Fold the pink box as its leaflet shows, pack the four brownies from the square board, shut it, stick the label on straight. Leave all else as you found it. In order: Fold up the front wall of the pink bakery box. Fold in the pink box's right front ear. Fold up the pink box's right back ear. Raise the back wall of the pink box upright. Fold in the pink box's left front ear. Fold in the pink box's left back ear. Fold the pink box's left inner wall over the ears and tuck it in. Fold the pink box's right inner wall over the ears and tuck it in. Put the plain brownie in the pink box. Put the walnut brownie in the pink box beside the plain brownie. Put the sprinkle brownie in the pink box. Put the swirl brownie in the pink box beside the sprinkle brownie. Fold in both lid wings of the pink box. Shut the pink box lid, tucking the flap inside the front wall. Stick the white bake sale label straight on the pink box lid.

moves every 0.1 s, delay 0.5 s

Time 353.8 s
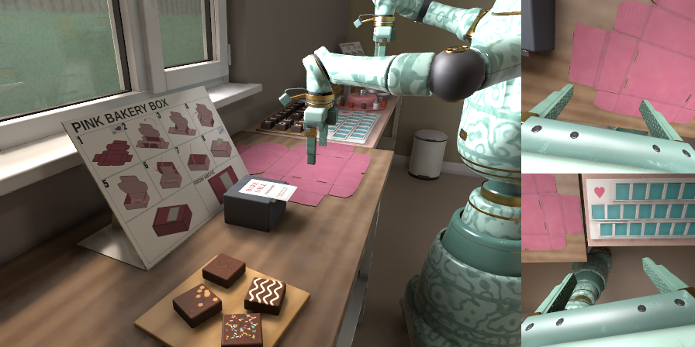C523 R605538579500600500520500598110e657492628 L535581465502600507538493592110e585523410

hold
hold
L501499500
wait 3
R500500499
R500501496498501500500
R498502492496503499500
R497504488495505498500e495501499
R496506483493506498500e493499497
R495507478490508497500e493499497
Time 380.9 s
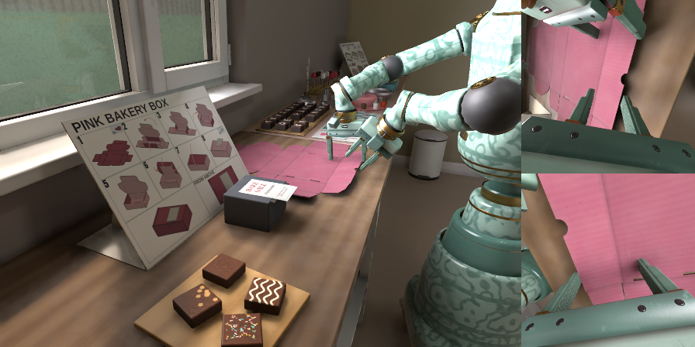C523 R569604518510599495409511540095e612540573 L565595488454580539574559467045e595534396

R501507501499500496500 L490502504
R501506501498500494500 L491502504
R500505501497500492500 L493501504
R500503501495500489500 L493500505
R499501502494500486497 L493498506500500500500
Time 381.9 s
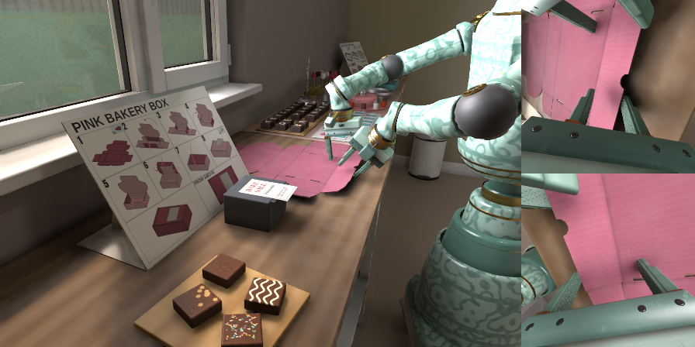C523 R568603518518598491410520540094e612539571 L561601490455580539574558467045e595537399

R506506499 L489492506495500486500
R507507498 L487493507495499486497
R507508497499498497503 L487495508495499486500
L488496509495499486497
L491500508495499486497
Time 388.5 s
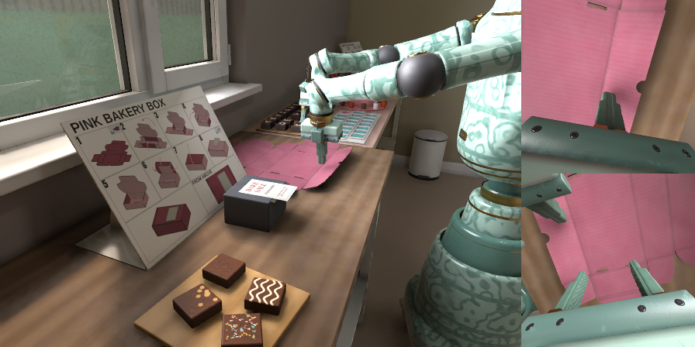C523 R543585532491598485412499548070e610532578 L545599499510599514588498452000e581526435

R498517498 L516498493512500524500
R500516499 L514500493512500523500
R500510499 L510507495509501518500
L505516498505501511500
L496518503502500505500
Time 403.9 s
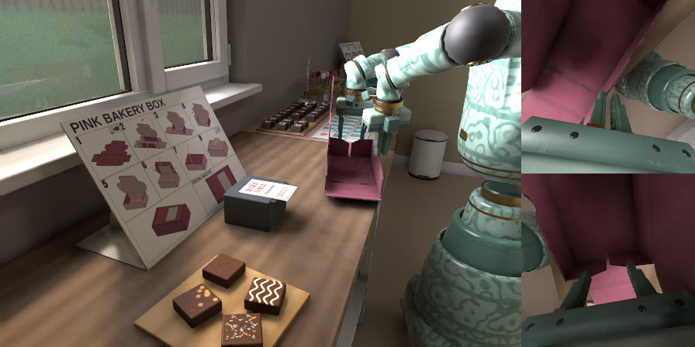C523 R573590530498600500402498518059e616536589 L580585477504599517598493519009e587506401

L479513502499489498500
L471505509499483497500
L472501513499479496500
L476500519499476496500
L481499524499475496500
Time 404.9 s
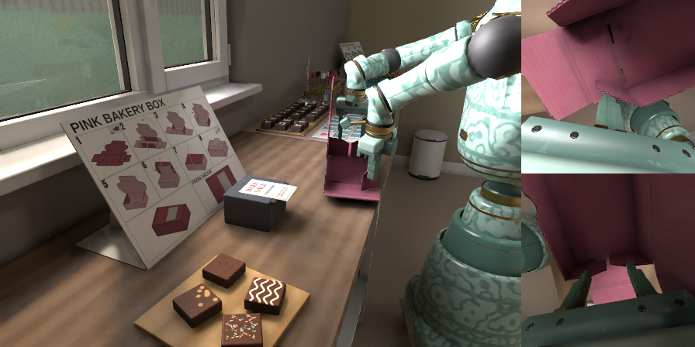C523 R573590530498600500402498518059e616535589 L571596465504598517565485574000e591510395

L519498513500493499500
L509489508500497499500
L495480502501499499500
L484476490507500500500
L478478478513499500500
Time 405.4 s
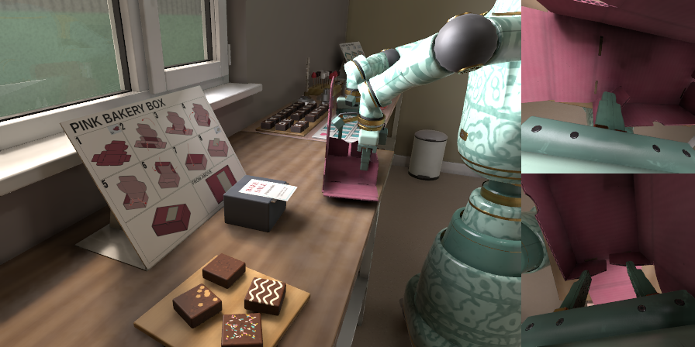C523 R573590530499600500402498518059e616535589 L572596481503598518525482595000e584510408

L475486468518499500500
R501507501500500499500 L473494463521498500500
L469499462522498500500
L465502463521499499500
L462505466519499499500
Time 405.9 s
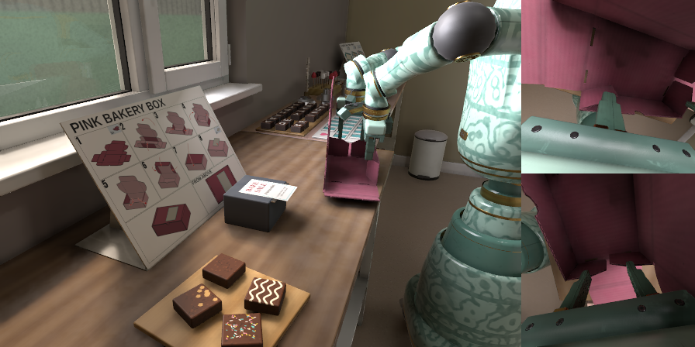C523 R573590530499600500402499518059e616535588 L573589483503598522518478596000e585505406

L460508471518500498500
L457512479516500498500
L457516489513500498500e484533528
L465517500508500499500e483533532
L476515507504500499500e486525529
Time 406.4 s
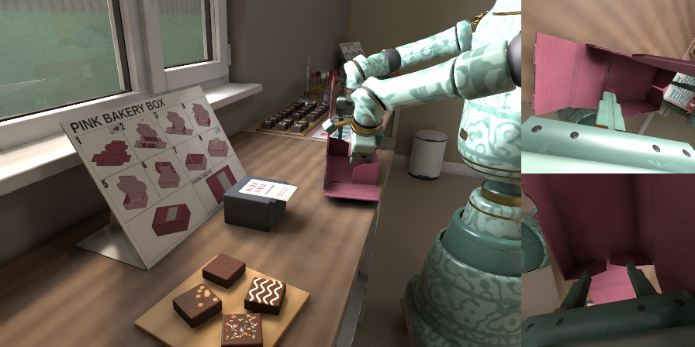C523 R573590530499600500402499518059e616535589 L557585463503583556515444582000e601514383

L487509508502500500500
hold
hold
hold
hold
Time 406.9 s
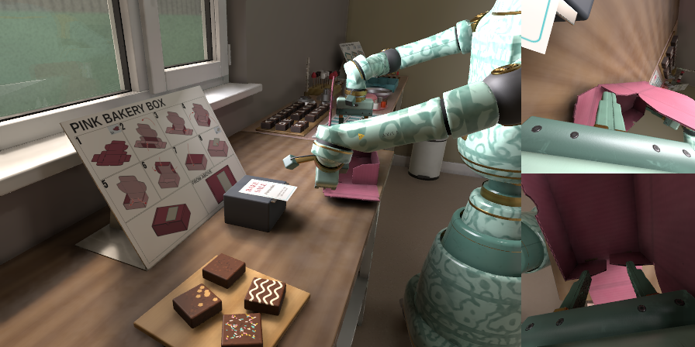C523 R573590530499600500402499518059e616535589 L536592453506565576513424564000e597530392

hold
hold
L499500501
hold
hold
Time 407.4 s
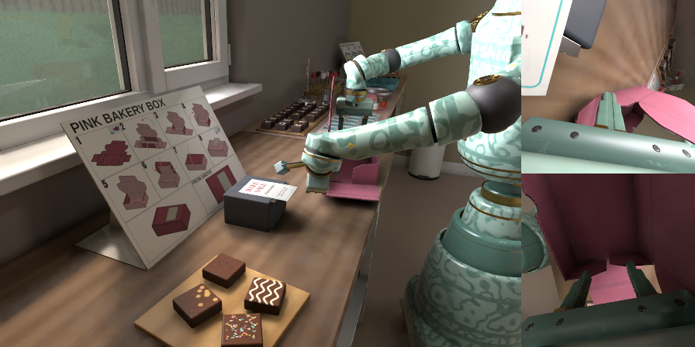C523 R573590530499600500402499518059e616536589 L533594455506563577512423562000e595533397

hold
L501503510
L502506520e500509507
L503508527500501500500e500514511
L506508527e502516509
L516505517e509512494
L525501504500499501500
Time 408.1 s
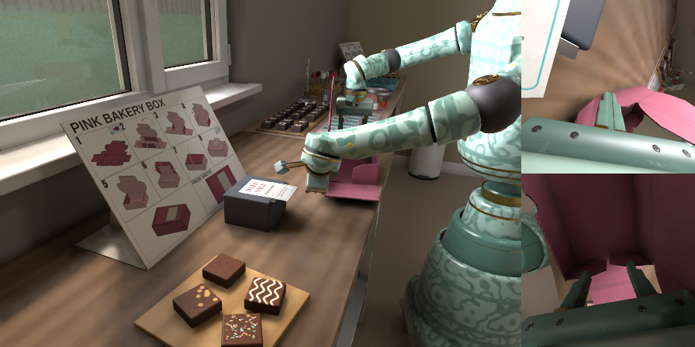C523 R573590530499600500402499518059e616536589 L533594455506564577512423563000e595533397

L529500499499496504500
L530501503499493507500
L529501511497491508500
L526501517495491509500
L519500523494492509500
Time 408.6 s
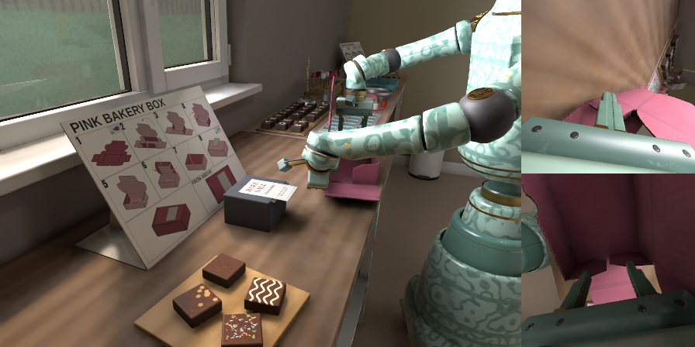C523 R573590530499600500402499518059e616535589 L536597467507564577513423563000e596539399

L513499527494493509500
L506499529494494509500
L499499530494494509500
L491499527494496507500
L486499521494498504500
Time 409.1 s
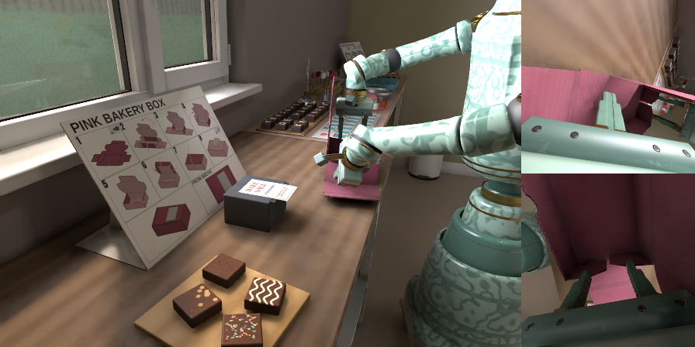C523 R573590530499600500402499518059e616535589 L552598471488567573514428568000e607535384

L492493510495499502500
L503483500
L506475487
L505472474499501499500
L503480463498502497500
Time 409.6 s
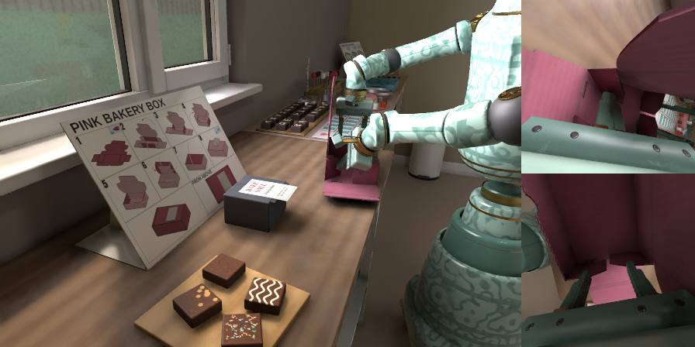C523 R573590530499600500402499518059e616535588 L554597486469571563517439577000e602537390

L503492454498502496500
L502498450498502497500
L501499449497503497500
L498504450498503496500
L495509451499503495500
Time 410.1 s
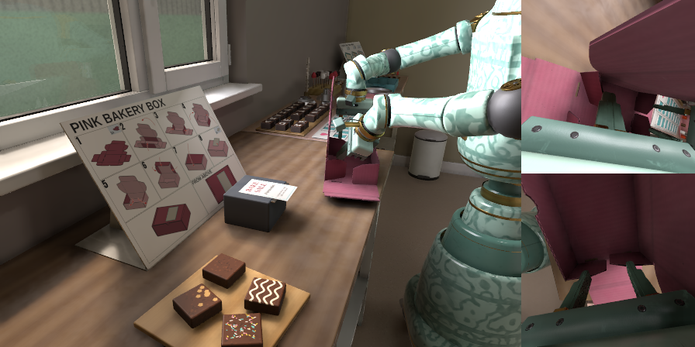C523 R573590530499600500402499518059e616536589 L554587483467574559517443580000e602532387

L490517454501504493500
L486523459503506491500
L486521469504505492500
L489517478504504494500
L493510488
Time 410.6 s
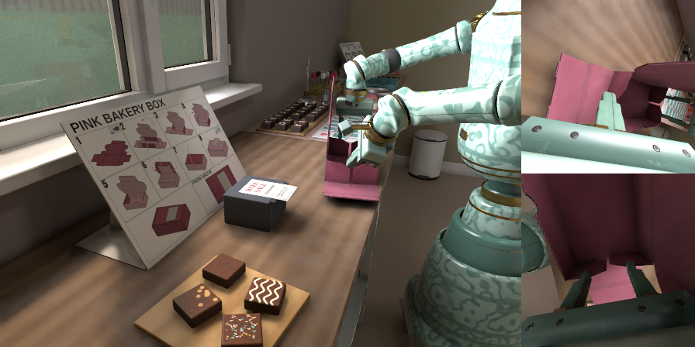C523 R573590530499600500402499518059e616536589 L555585456475578558517445582000e614522373

L497504497
L500501500500500500500
hold
L499500500
L499500501
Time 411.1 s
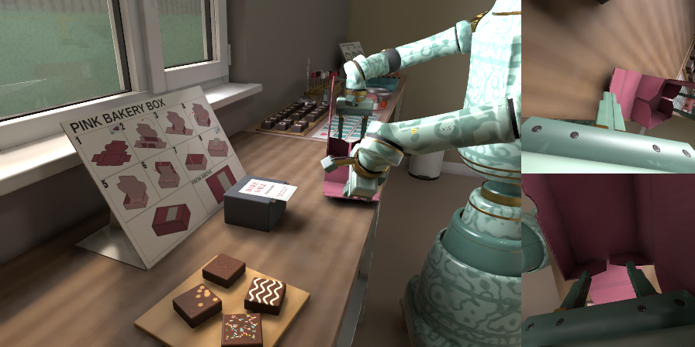C523 R573590530499600500402499518059e616535589 L549595436491577563516439577000e614525374

L500509502
L501519504
L502519509
L503512513
L503505516
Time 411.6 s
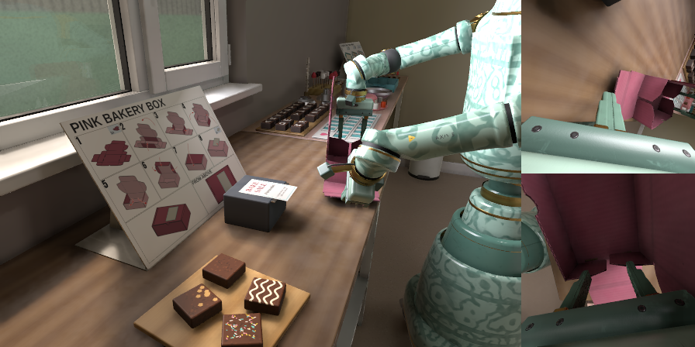C523 R573590530499600500402499518059e616535589 L548596435492577564517438577000e614526374

L504500517e495497502
L503492514e497493500
L502483511
L502479510
L502479511501500499500
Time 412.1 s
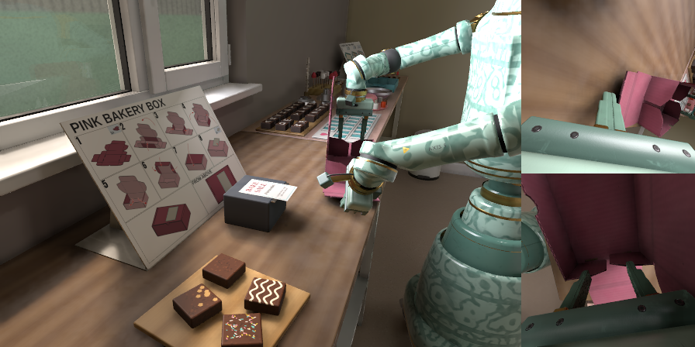C523 R573590530499600500402499518059e616535589 L549603439492577564517438577000e612530377

L502477512502500499500
L502474514503500499500
L503474518503500499500
L503478522504500499500
L504483525505500499500
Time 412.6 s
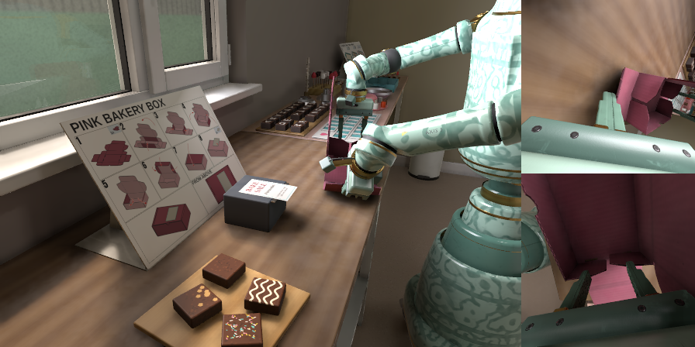C523 R573590530499600500402499518059e616535588 L551596446491577564517438577000e612526376

L505487527506500499516
L505495529507500499500
L505502529508499500536
L505506526506499500500
L505506522504499500511
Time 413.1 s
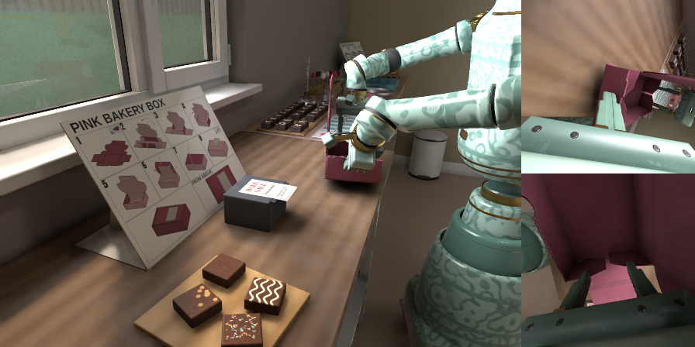C523 R573590530498600500402498519061e616535589 L553584456493573568515434573000e611523376

L504506520502499501500
L504507519500499501500
L504508518496499502500e489497508
L503508515492498503500e487492509
L503508511487498504500e486492510
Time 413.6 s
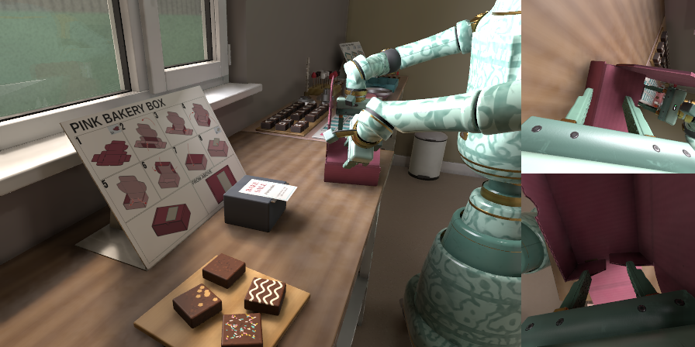C523 R573590530499600500402499518059e616535588 L555583469492565575514426566051e608527379

L502508507484498505504e486492511
L501510504482498507500
L500510502482498508497
L500510501483498509500
L499510500483497509495
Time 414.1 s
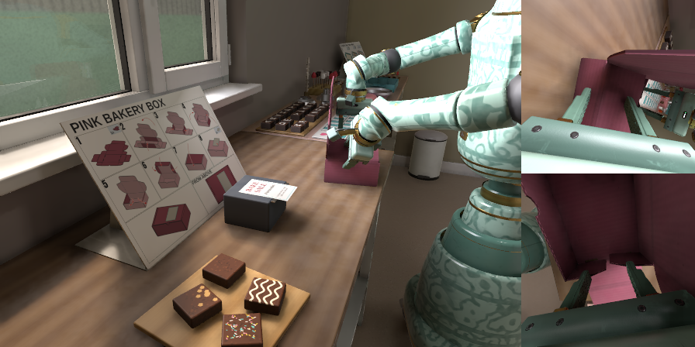C523 R573590530499600500402499518059e616536588 L558586479488568573515429569057e604527383

L499508499483497510500
L499507499484497511495
L499508499485498512500
L500509498486498513496
L500509499489498512500
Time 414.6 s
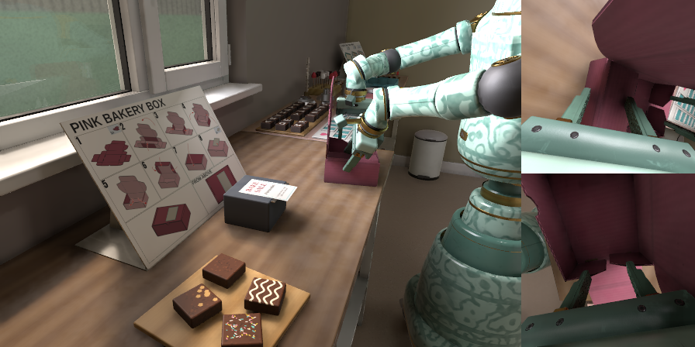C523 R573590530499600500402499518059e616536588 L558591481473585546519458589053e597525390

L500511499491499509493
L499514498493500507500
L499516498495500505500
L499512497
L499504496499500500488
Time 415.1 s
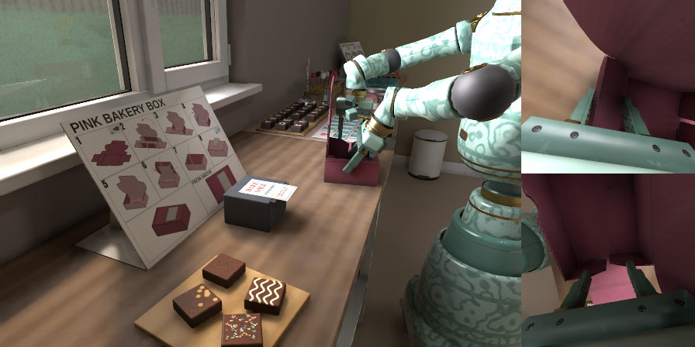C523 R573590530499600500402499518059e616536588 L558595480452585520520488597044e592529399

L499501493
L498500492500500500490
L498501492499500500490
L498501496500500500492
L498501496500499500491
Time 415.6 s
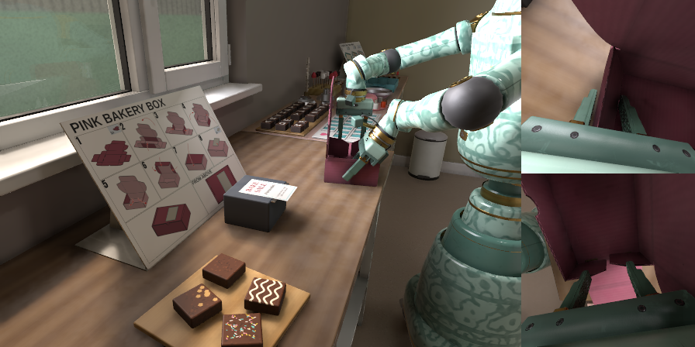C523 R573590530499600500402499518059e616536589 L558601479443582513520499598030e591534404

L499500498499500500493
L499500499499500500494
L499500499500500500495
hold
hold
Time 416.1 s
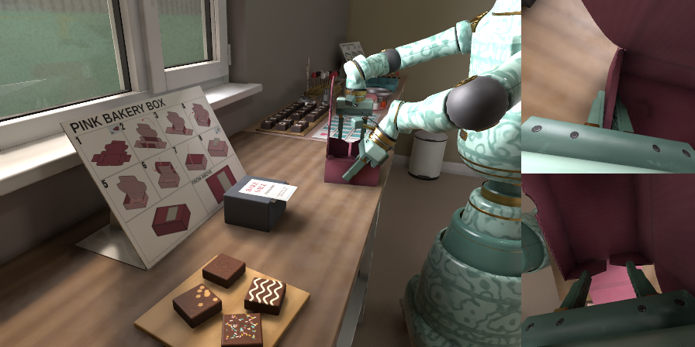C523 R573590530499600500402499518059e616536589 L557602477444582513521499598013e592534402

hold
hold
hold
hold
L500500500501500500506
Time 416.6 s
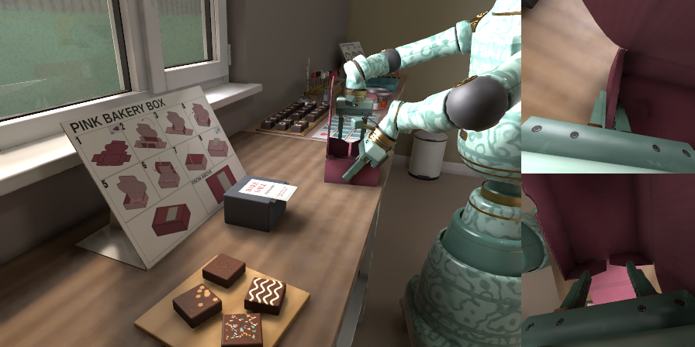C523 R573590530499600500402499518059e616536589 L557602477444582512521500598009e592534402

L500503500e499499501
L500507500
L500511500
L500514500
L500516500
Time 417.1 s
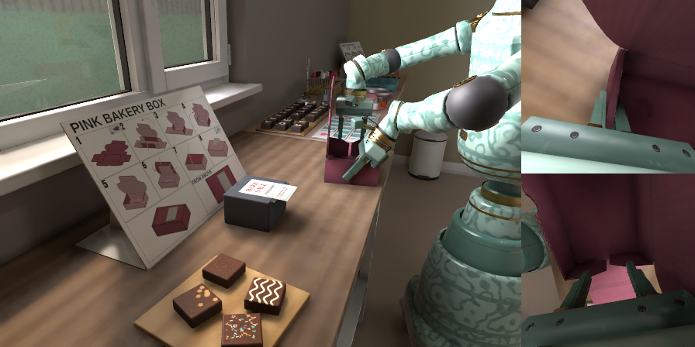C523 R573590530499600500402499518059e616536589 L557602477443582512521501598008e592534402

L500517500501500499508
L499517500501500502500
L498514501502500505510
L497512501
hold
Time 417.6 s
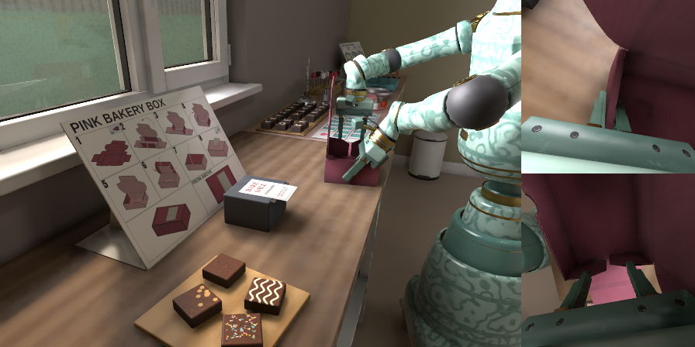C523 R573590530499600500402499518059e616536588 L557602477443581512521500598009e592534402

hold
hold
L498512500500500505491
hold
L498513500501499504500
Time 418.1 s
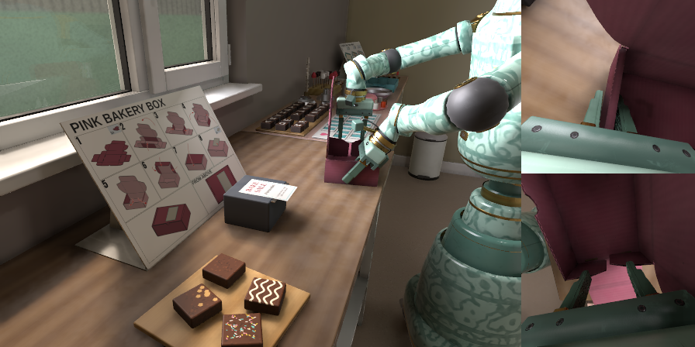C523 R573590530499600500402499518059e616536588 L557603477443581513521499598020e592535402

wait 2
L498513500
hold
L498512500500500504507
L499511499500500501500
R501505501 L500510499500500499504
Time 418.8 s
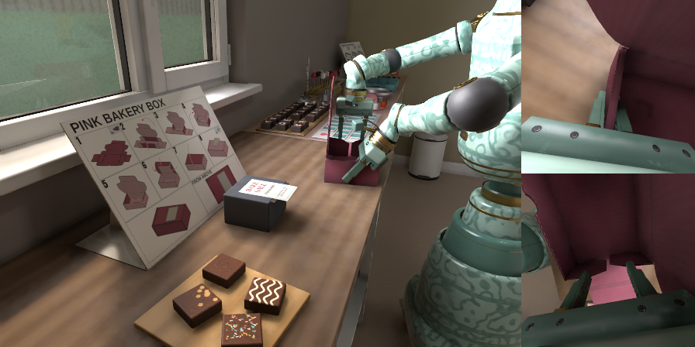C523 R573590530499600500402499518059e616536588 L557603477442581513521499598011e592535402

R504497502 L500507499500499500500
R507489503499503499493 L499504499500499502484
R506488506495513500500 L498503500
R504492511490522500493
R503497514488526499500
R502499515488528499492
R501500514487528499500
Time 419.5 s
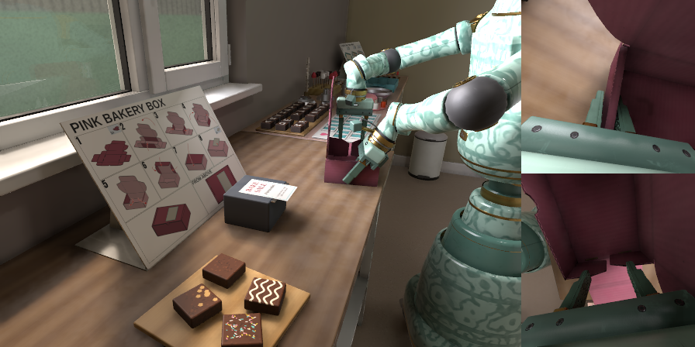C523 R574589530499600500402499518060e616535589 L558604477446583512521499598017e592534402

R502499515487527499492
R502499516488527500500
R502500515488527500492
R502500514488527499500
R502500514488527499493e529508517
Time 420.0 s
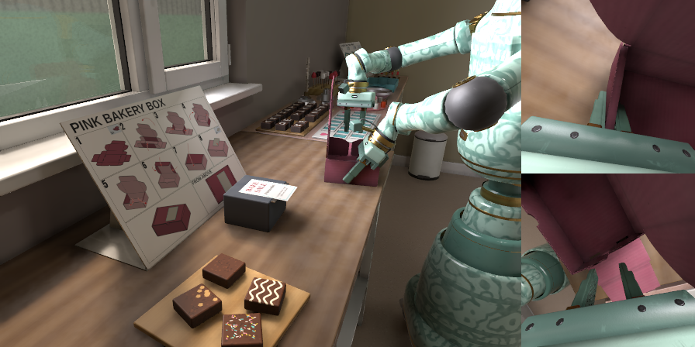C523 R576586536497599483416506554037e624535601 L558603477446583512521500598009e592534402

R501501515487528499500
R501502515487528500494
R501502514488527500500
R501503514488526499495
R501505517488523498500
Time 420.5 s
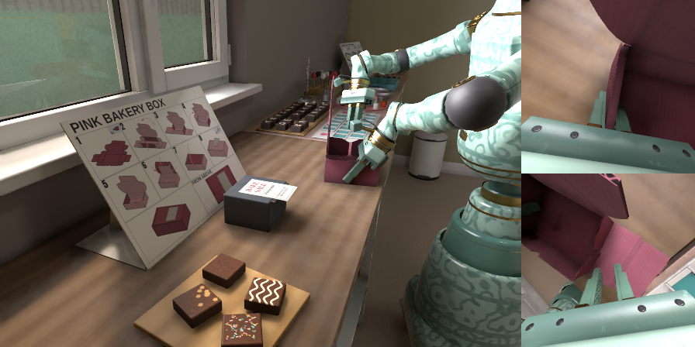C523 R578585544484592465454524585021e638538614 L558603477446583512521500598009e592534402

R501508522489518498500
R500515531490508496500
R499521537491499494500
R498520534493496495500
R498517524495497497500
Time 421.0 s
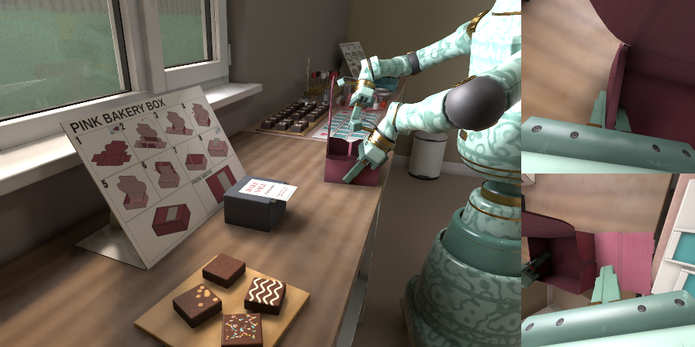C523 R578585551466584458496544590000e654541621 L558603477446583512521500598009e592534402

R499510512497498498500
hold
hold
R500500500
R500501500
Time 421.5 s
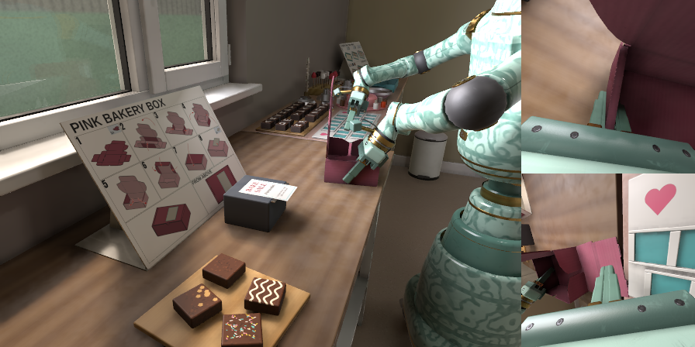C523 R578594568465578448516560578000e663539625 L558603477446583512521500598009e592534402

R499506499 L498503500504500502500
R499511498 L498503499507500501500
R499513496 L498503499509499501500
R498512493 L498503499508499501500
R497507487 L499503500505500502500
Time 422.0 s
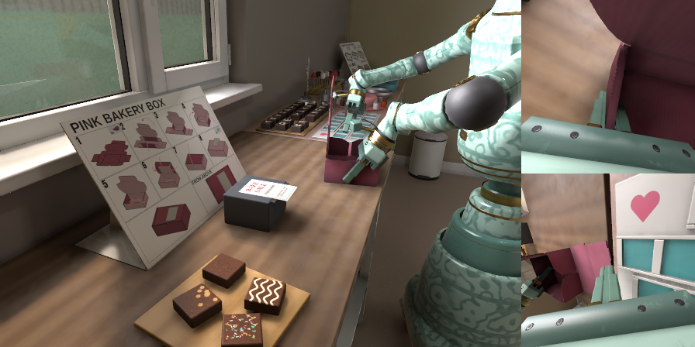C523 R578596571467577445516562577000e663540625 L558603477446583512521500598009e592534402

R496502481
R495495481
R497484487
R499478488499500501500 L499503501498500503500
R497475484497500501500 L499503501495500504500e495502510
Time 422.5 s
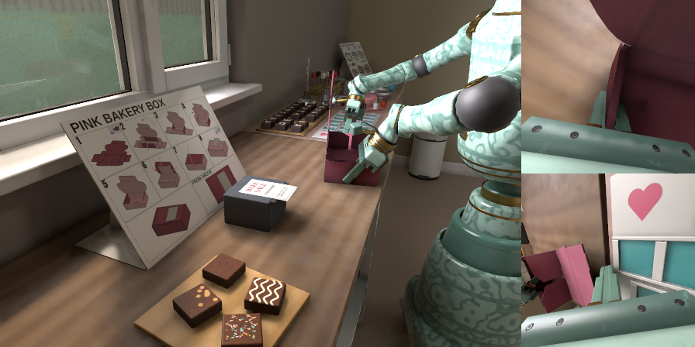C523 R577601570467577445516562577000e662543623 L557603476447583520520489597009e594534398

R496475483497500500500 L499503502494500504500
R496475481496500501500 L499503502494500504500
R495477478495500501500
R494480477495500501510 L499503501499500503500
R494487474494500502507
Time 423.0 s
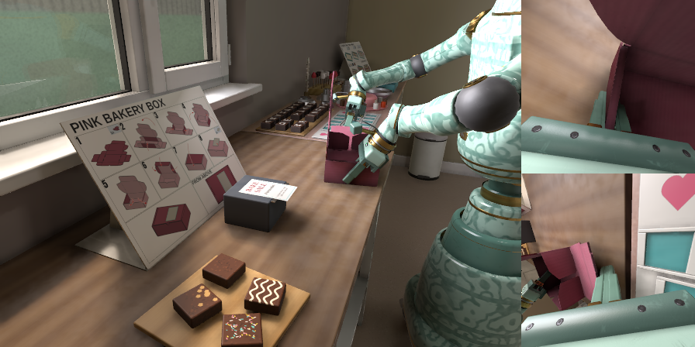C523 R576594561466576445515563576000e659543622 L557603476447583518520492598009e594534398

R494494472494501502537
R495500473494501502500
R495503476495501502537
R496504479497501502500
R496505480
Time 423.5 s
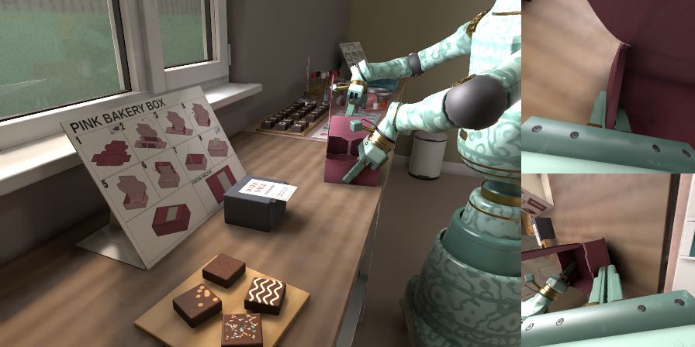C523 R573583550465571439514569571010e655542621 L557603476445583511520500598009e592534402

R496505481500501501500
R496505481501501501503
R497506482504501500500
R497507484509501499500
R498508488514502499500
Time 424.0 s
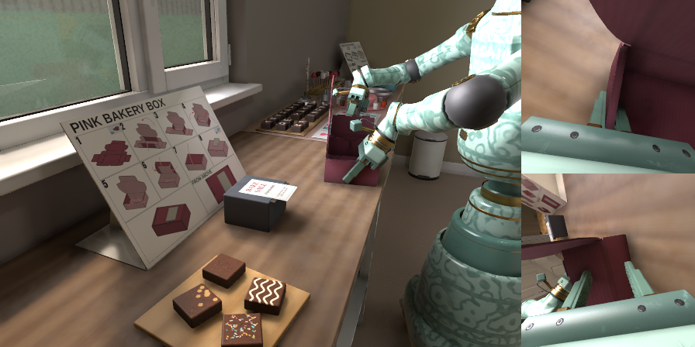C523 R571583538462564434513575565055e651547616 L557603477445583512521500598009e592533402

R499509493517502499500
R500509496519502500500
R500510498520502500500
R500511499520503501500
R499509500519503503495
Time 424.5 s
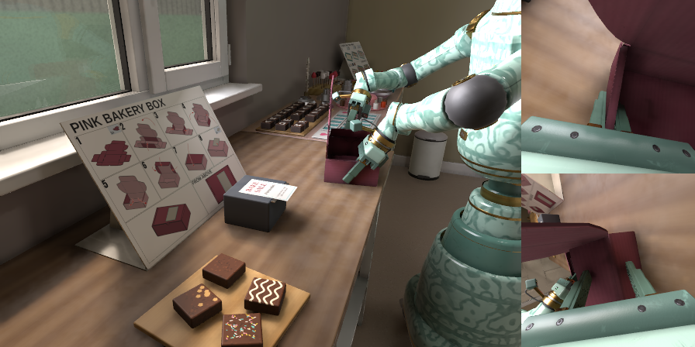C523 R569586528460568439514571569058e645550610 L557603477445583512520500598009e592533402

R500507501519503504500
R500506501519502504494
R500507501518502505500
R500508501517502506496
R501511502515501506500
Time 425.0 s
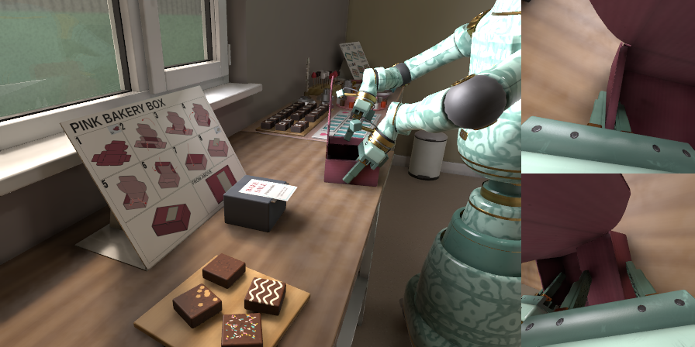C523 R568591526457585470518540590058e634549602 L557603477445583511520500598009e591533403

R501514501511501505493
R501516502508501503500
R501517501506500501500
R501513503 L499503501
R501506505501499500488
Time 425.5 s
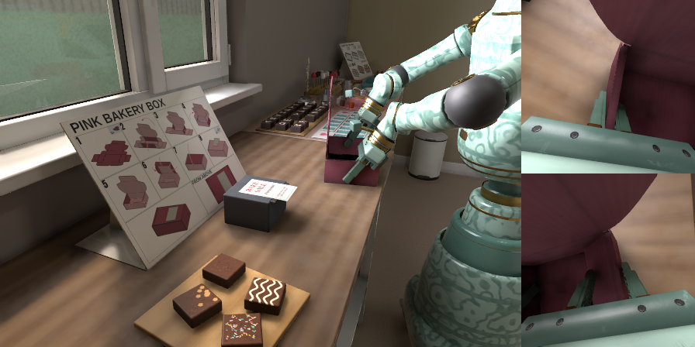C523 R568594527448586499520513597044e627550592 L557603477446583511520500598009e591533403

R501502507500500500500
R501502507500500500490
R501502507501500499490
R501503505502500499490
R500504503502501499490
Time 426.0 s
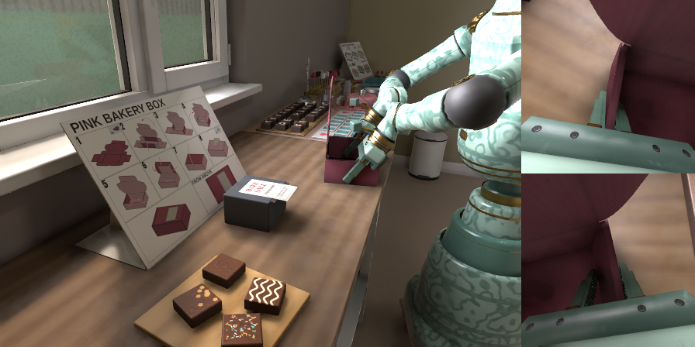C523 R568601528443582512521500598029e627554588 L557603476446583511520500598009e591533403

R500504502502501499491
R500504501502500499492
R500504500501500499494
R500504499501500499495
R500504499500500499500
